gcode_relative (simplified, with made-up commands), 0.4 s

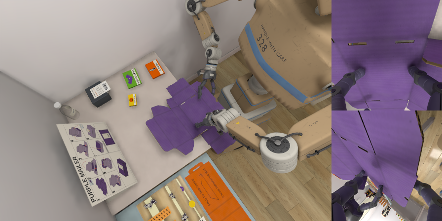R 290 -72 15, 46 69 -56, -79 3 -61, 87, tips 0 -52 146, 0 52 147. L 365 47 18, 6 -33 -94, 98 19 0, 80, tips 0 48 146, 0 -48 146. Base. Camera 603 254 971, -7 -34 -94, -92 39 -7

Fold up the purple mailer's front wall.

T1 G91 G1 X2.5 Y0.6 Z0.0 A0.0 B0.0 C0.0 S87.0
T2 G91 G1 X0.5 Y-0.5 Z-0.5 A0.0 B0.0 C0.0 S81.0
T2 M100 (thumb) 0.0 0.9 0.6
T2 M100 (index) 0.0 -0.2 1.2
